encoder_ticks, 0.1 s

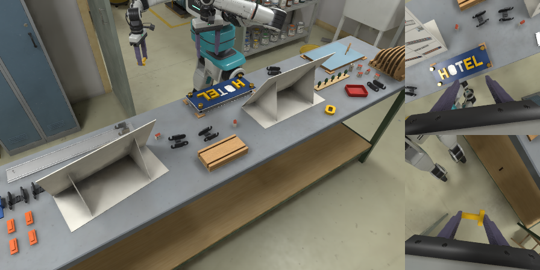R joints 83 14 -75 78 80 -102 112, 507 -43 108, -1 0 -100, 77 64 0, 63. L joints 150 72 -122 117 -63 106 -64, 334 345 267, -1 0 -100, 95 -30 -1, 78. Torso joints 380. Base. Camera 1053 1311 940, -41 -57 -71, -81 58 -1
2987,2204,1199,2938,2960,891,3328,63,3757,2865,662,3381,1335,3252,1323,78,380,0,0,2048

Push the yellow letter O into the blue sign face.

2987,2205,1199,2944,2959,890,3331,51,3760,2869,664,3386,1335,3254,1325,78,380,-47,-2,2103
